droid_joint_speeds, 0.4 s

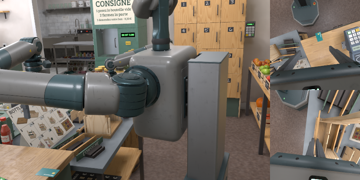R joints 99 69 -111 101 -89 77 -69, 551 -484 179, -1 1 -100, 98 19 0, 8. L joints 99 32 -82 110 -79 99 -101, 544 119 360, 0 0 -100, 0 100 0, 128. Torso joints 745. Base. Camera -265 891 724, 42 -87 -28, -91 -42 -5

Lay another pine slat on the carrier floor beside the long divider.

[-0.04, -0.03, 0.00, -0.05, 0.00, -0.04, -0.03, 1.00, 0.00, 0.00, 0.00, 0.00, 0.00, 0.00, 0.00, 0.00, 0.000, 0.000, 0.000, 0.000]
